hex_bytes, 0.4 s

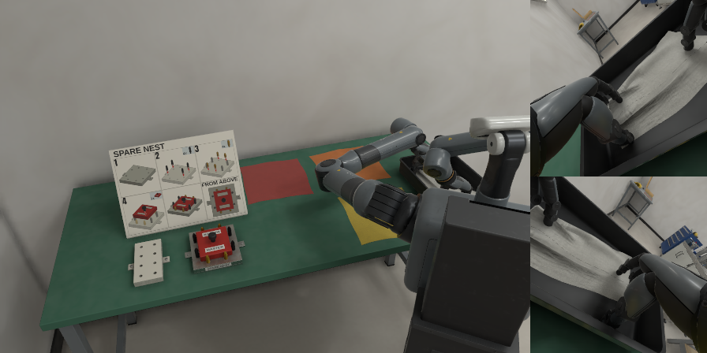R 598 939 1130, 2 100 1, 98 -2 22, 58, tips 17 -4 124, 28 97 125, 6 44 75, -13 40 67. L 561 937 1322, 1 100 1, -97 1 -23, 42, tips 17 -6 125, 27 -85 126, 6 -44 71, -13 -40 63. Base. Camera 1778, -3 58 82, 100 6 0

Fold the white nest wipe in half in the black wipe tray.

80084C80780080080070580080C7FB8008008008008008008008008007FF7B380281E80B8018D97FF80C7F87FD7F27FF8007FF8067FF7F37F7800800800
